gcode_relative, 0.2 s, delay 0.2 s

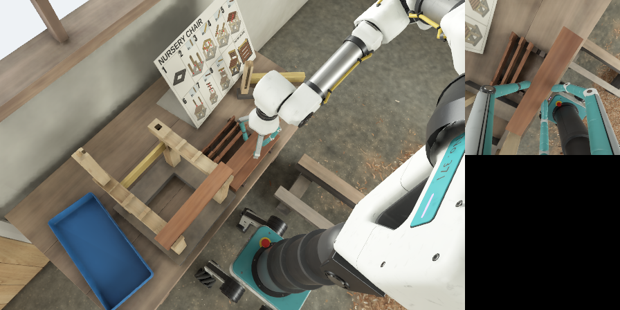R 314 -210 97, 0 0 -100, -100 1 0, 44, tips 0 -36 199, 19 16 197, -19 16 198. Base. Camera 176 205 966, 18 -36 -92, -79 -60 8

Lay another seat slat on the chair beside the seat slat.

G91 G1 X17.0 Y4.4 Z41.9 A0.3 B-0.2 C-0.2 S29.2
